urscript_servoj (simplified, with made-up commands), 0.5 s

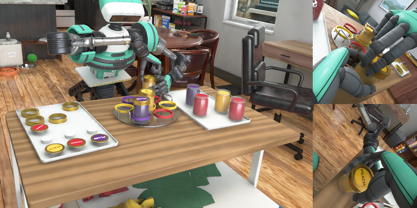R joints 124 45 -94 118 118 -57 -25, 419 0 102, 0 1 -100, -5 100 1, 79, tips 15 0 124, 24 94 125, 6 94 125, -10 40 66, -21 39 59. L joints 32 57 -35 129 105 -28 31, 419 2 53, -33 -91 -25, -94 35 -2, 59, tips 16 -10 125, 21 -85 125, 4 -85 126, -13 -85 122, -27 -81 109. Torso joints 120. Base. Camera 1612 -965 580, -70 60 -37, 63 77 6
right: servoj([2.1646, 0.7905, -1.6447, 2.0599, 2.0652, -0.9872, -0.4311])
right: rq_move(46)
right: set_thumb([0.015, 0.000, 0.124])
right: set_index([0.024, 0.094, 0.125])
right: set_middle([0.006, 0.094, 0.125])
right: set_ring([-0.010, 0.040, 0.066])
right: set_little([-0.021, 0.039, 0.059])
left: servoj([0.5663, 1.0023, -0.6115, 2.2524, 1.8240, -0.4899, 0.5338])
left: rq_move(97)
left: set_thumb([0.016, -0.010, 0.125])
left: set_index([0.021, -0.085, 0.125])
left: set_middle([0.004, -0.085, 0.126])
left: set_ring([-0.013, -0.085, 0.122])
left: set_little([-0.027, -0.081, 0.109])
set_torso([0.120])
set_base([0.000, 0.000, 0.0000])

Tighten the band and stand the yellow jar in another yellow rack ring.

right: servoj([2.0001, 0.4333, -1.5036, 1.6042, 2.3438, -1.6501, -1.4970])
right: rq_move(44)
right: set_index([0.024, 0.095, 0.125])
left: servoj([0.5642, 1.0016, -0.6083, 2.2520, 1.8311, -0.4905, 0.5329])
left: rq_move(136)
left: set_thumb([0.018, -0.051, 0.114])
left: set_index([0.021, -0.062, 0.122])
left: set_middle([0.004, -0.071, 0.123])
left: set_ring([-0.012, -0.078, 0.122])
left: set_little([-0.029, -0.081, 0.109])
set_base([0.000, 0.000, -0.0001])
